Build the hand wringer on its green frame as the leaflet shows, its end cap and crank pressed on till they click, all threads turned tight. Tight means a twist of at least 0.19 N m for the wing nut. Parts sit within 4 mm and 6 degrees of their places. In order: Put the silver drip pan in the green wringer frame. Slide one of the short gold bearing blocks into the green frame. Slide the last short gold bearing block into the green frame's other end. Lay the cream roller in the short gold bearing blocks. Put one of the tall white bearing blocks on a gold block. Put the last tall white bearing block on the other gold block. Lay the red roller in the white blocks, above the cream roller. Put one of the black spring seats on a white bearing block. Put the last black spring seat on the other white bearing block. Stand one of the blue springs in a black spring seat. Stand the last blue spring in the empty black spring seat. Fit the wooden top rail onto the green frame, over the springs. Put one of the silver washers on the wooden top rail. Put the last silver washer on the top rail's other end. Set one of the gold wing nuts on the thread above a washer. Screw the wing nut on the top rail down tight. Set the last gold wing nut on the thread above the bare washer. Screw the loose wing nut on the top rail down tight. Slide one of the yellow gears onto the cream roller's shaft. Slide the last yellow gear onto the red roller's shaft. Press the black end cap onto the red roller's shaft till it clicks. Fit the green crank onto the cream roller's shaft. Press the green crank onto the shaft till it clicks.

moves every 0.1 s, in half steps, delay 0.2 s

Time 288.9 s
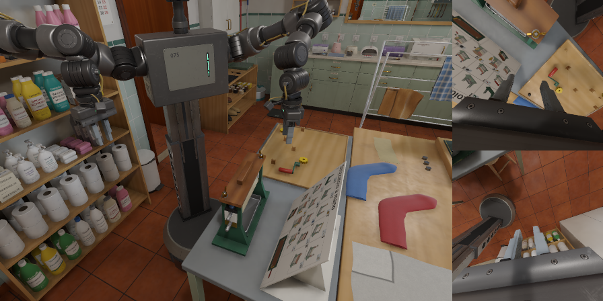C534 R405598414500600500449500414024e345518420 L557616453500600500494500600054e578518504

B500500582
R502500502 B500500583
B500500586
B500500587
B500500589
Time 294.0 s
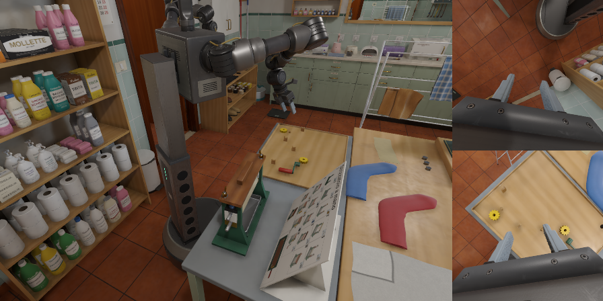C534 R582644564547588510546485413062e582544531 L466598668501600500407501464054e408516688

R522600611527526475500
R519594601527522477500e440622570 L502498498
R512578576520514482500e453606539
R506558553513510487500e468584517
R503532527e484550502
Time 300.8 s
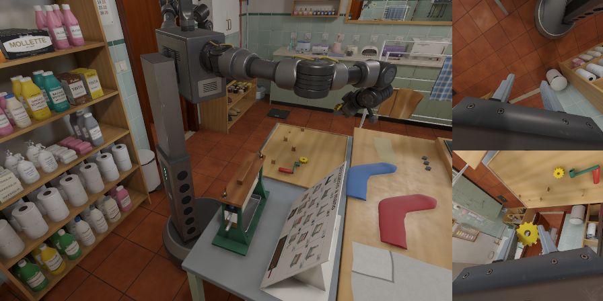C534 R615607490486561578431551449042e560553426 L463597668500600500407500462054e406516688

B500500482
B500500471
R500500496 B500500462
L502498496 B500500453
R500500496 B500500445
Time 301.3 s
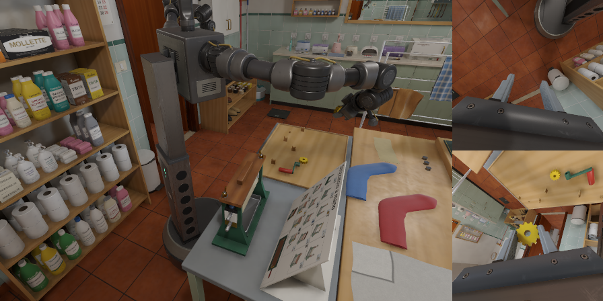C534 R612607480491561579428550453042e552553418 L471598667500600500405500468054e418516690

R498500498 L502500498 B500500438
B500500431
R498498498 B500500425
B500500422
B500500417
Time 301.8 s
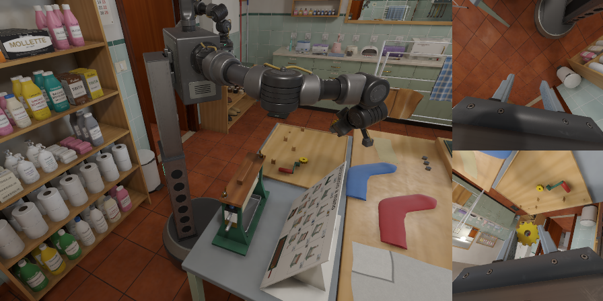C534 R595607445508561579419550470042e521553397 L498598658500600500401500489054e453516692

B500500416
R498500500 L500500500 B500500414
B500500415
B500500416
B500500419
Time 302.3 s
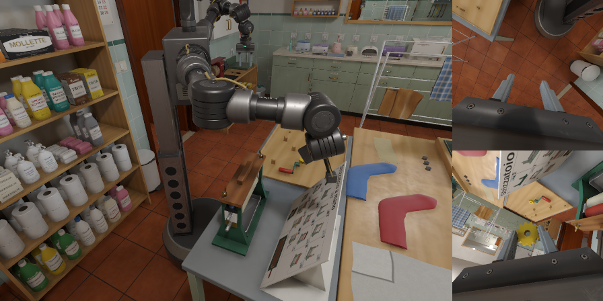C534 R560607404531561573414551495042e475553380 L531598637500600500402500519054e499516683

B500500422
B500500427
B500500433
B500500441
R502498502 B500500448
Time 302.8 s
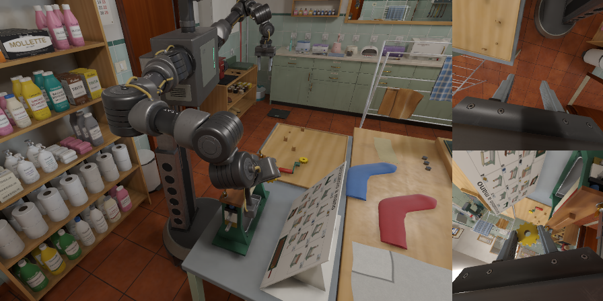C534 R518607377550561562416551519042e431553378 L554598609500600500411500545054e535516663

L500500504 B500500456
R504500502 B500500465
B500500476
L500500502 B500500485
R504498502 L500500504
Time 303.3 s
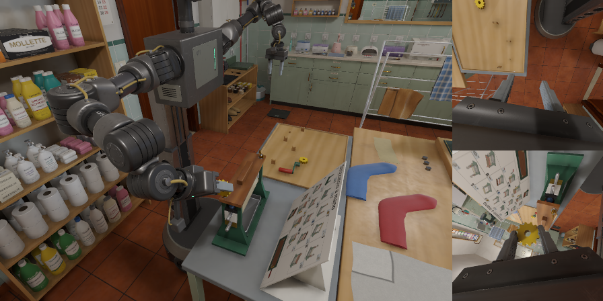C534 R491607368560561553420551532042e408553381 L564597590500600500419500559054e552516648

hold
hold
hold
hold
hold
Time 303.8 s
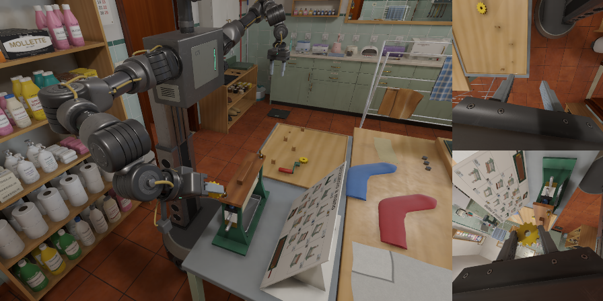C534 R489607367561561551421551534042e406553382 L565598589500600500420500560054e553516647

R500534500
R502572502
R504616504
R506638505
R506654505
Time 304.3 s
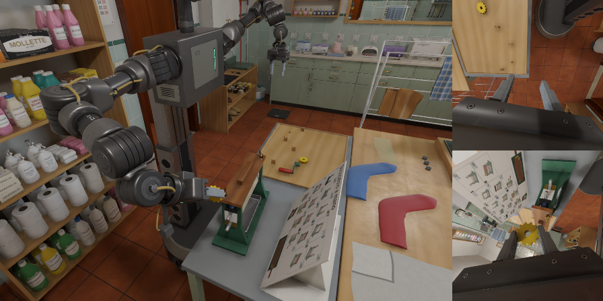C534 R489615367560561552420550533042e407556381 L565597589500600500420500560054e553516647

R507658509
R508652515
R510642521498500500500
R511610527
R513574530
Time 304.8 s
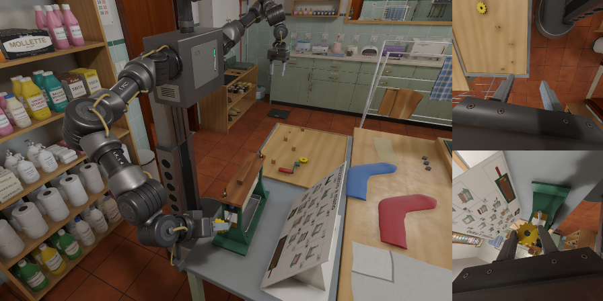C534 R491651370560560552420550533042e418569380 L565597588500600500420500560054e553516647

R508538521
hold
hold
hold
hold
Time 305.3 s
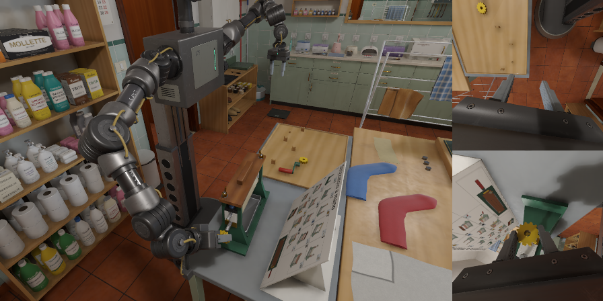C534 R493664374560561552420551533042e420575381 L565597589500600500420500560054e553516647

hold
hold
hold
R507496513
R513494524500500502500
R515494528
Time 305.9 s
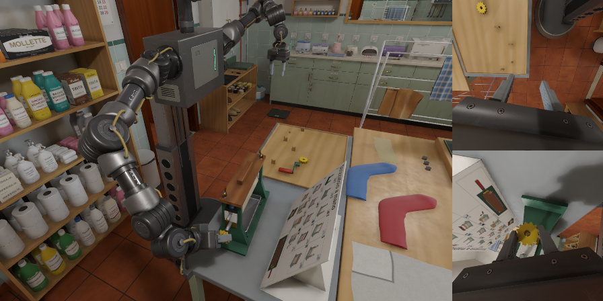C534 R493664375560561552420551533042e420575381 L565597589500600500420500560054e553516647

R513496526
R513498528
R515500532
R514500534e502490498
R514500534e502492498
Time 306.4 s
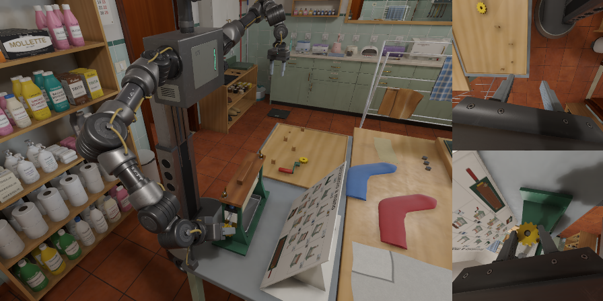C534 R497664381560561552420550533042e419573381 L565597589500600500420500560054e553516647

R510498521e496496502
Re496502502
hold
hold
hold
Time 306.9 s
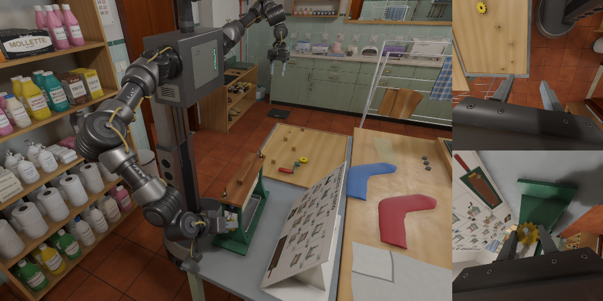C534 R498664386560561552420550533042e419573381 L565597589500600500420500560054e553516647

R502500502500500500510
hold
hold
hold
hold
hold
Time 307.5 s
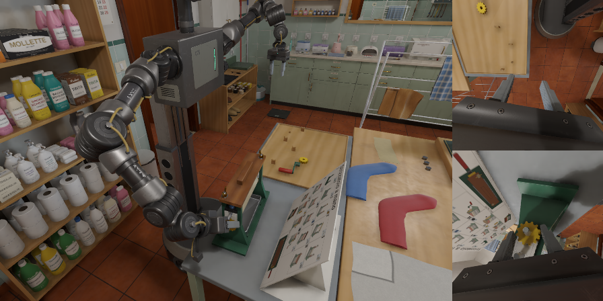C534 R499664386560561552420550533052e419573381 L565597589500600500420500560054e553516647

R489494487
R476484465
R464464446500500500510
R462438443
R465404450498500500500
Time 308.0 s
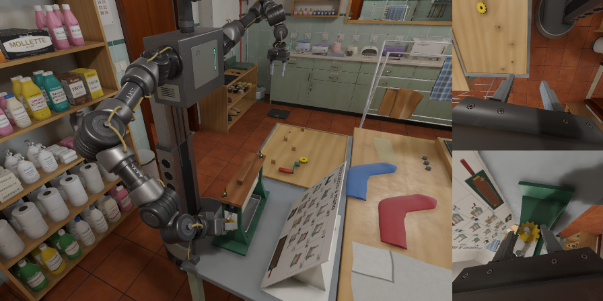C534 R495661381560561552420550533052e417571380 L565598589500600500420500560054e553516647

R470376458496498498500
R479358470491494495500
R488348481485490490500
R509352507475484485500
R536370542468478480500
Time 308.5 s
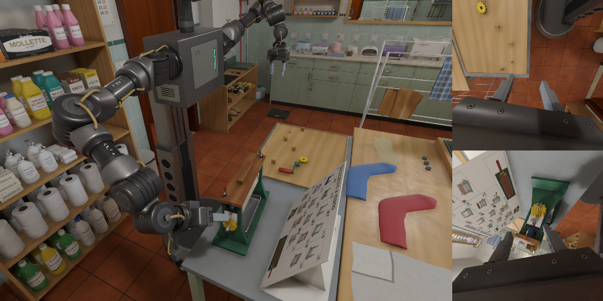C534 R489632371561562550421554528062e405559382 L565597589500600500420500560054e553516647

R562402577460474477500
R579436601458472477500
R592466617460474479500
R593488621464476482500
R595502623466476482500e558494482
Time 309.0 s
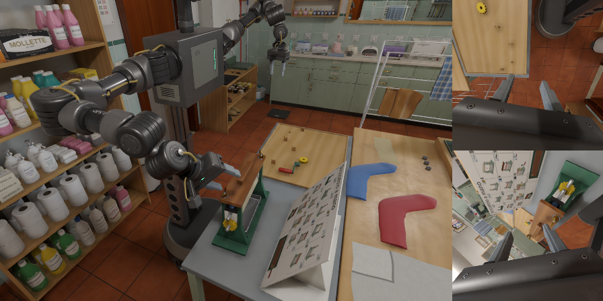C534 R503611389562566541429571493062e400555383 L565597589500600500420500560054e553516647

R593510623466478482500e579492479
R593514623468478484500
R593518625470480485500
R593522623469480487500
R595526623469480487500e655504497
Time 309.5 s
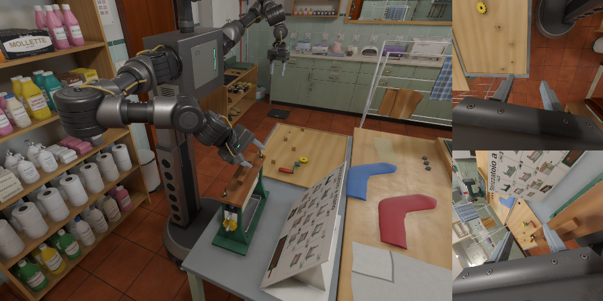C534 R525613418564569534443573461062e421554379 L565597589500600500420500560054e553516647

R595528623469480488500e670506509
R593532623469480488500e676506528
R591534623469480488500e676512542
R591534623469480488500e676510562
R591538623469480488500
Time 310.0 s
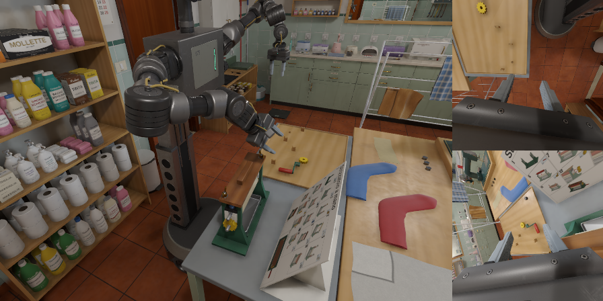C534 R547619447566570527459564435062e460556382 L565597588500600500420500560054e553516647

R591540623469480490500
R591544621467480490500
R589544619467480490500e640514618
R587548618467480490500
R586552616465478492500
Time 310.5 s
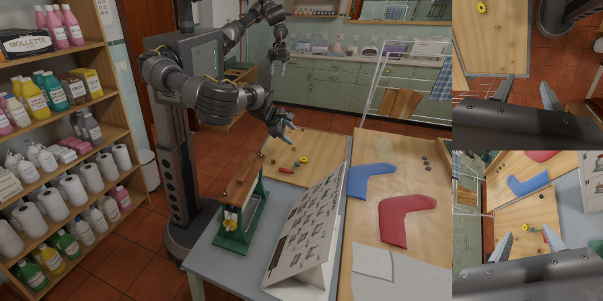C534 R569629476568571520477547415062e498560405 L565597589500600500420500560054e553516647

R584562614463478492500
R584570610463476492500e580532650
R577586603462476494500e564542652
R569602588460476494500e546552648
R551616568466480494500e526564630
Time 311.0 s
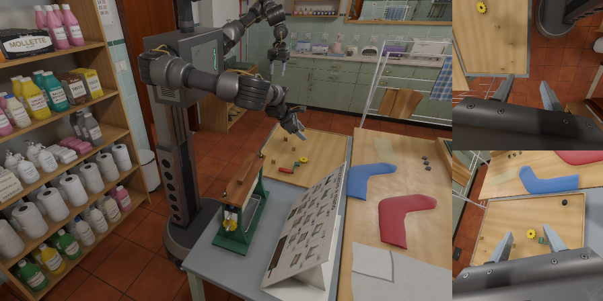C534 R589644502569571512497520402062e520567439 L565597589500600500420500560054e553516647

R533624544474484495500e503586597
R516610520484490496500e486592555
R504592504e479588528
R498558496496498498500e481558510
R498530496
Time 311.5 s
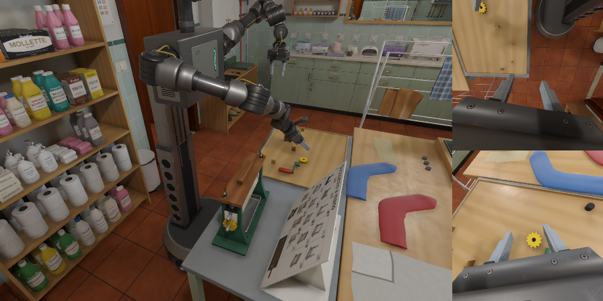C534 R597670513570571507509501400062e521585460 L565598589500600500420500560054e553516647

hold
hold
hold
hold
hold
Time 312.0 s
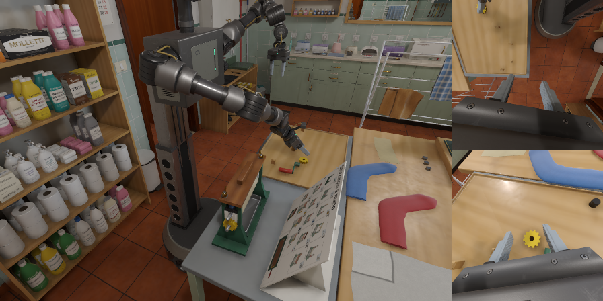C534 R597674513571571507510500400062e519589461 L565598589500600500420500560054e553516647

R498500498
R498500498
R498500498
hold
hold
hold
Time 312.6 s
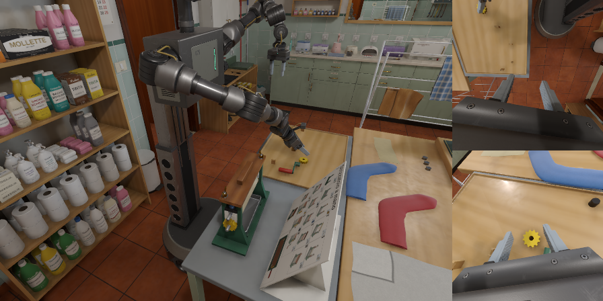C534 R597674512571571507510500400062e519589460 L565597589500600500420500560054e553516647

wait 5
R500500502
hold
hold
R500498500
hold
R500512500
R500538500500502500500e487538513
R500560500e479556522
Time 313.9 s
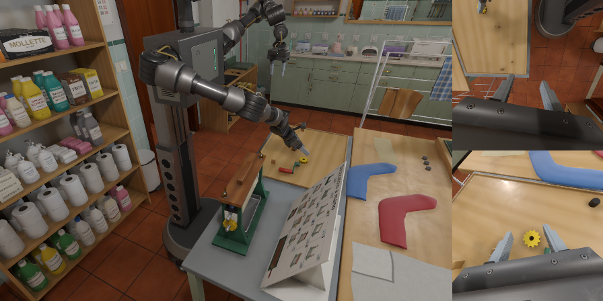C534 R597674512571571507510500400062e519589461 L565597589500600500420500560054e553516647

R500564500e475558525
R500554500e477548524
R498540498e482538518
R498526498e487526511
hold
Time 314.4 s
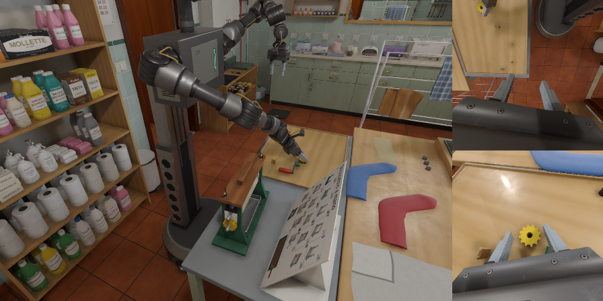C534 R597686512570571506509500400062e514601466 L565597589500600500420500560054e553516647

hold
hold
R500500500500502500493
hold
hold
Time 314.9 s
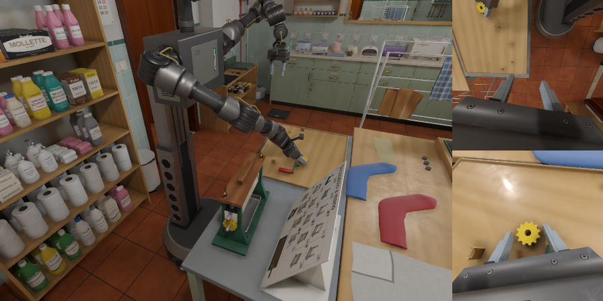C534 R597689512571571506508500400062e513603467 L565598589500600500420500560054e553516647

R500498500500500500493
hold
R500498500500500500493
hold
R500500500500500500493
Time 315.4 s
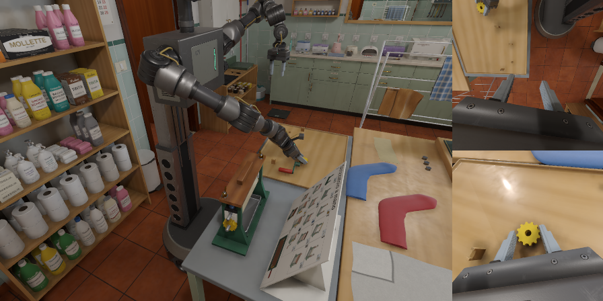C534 R597689512570571506508500400042e513603467 L565597589500600500420500560054e553516647

hold
R500500500500500500493
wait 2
R498470500
R498438498
R497400492504500500500
